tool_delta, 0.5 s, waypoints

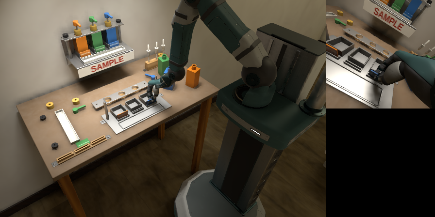R -44 831 981, -18 97 -15, -57 2 82, 2, tips 15 38 124, 21 55 126, 4 55 125. Base. Camera 1720, 1 67 74, 100 -2 0

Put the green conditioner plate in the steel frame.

R541488476500493480568t500466500i500534500m500534500 B500500500
